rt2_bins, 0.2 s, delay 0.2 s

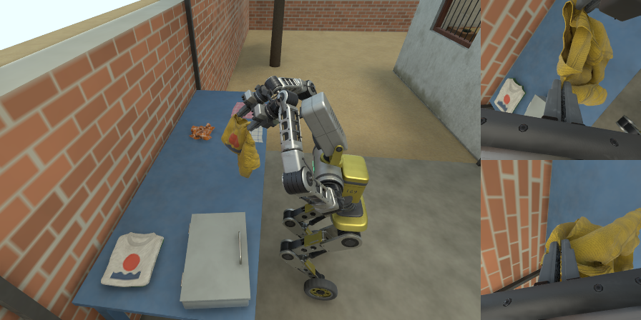R 487 -32 432, 70 14 -70, -59 -42 -69, 5. L 409 92 455, 65 -17 -74, -71 -47 -52, 2. Base. Camera 264 947 1013, 17 -74 -65, -98 -21 -1

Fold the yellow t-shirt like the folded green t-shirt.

0 119 126 125 134 132 117 255 127 131 125 131 127 113 248 128 128 128
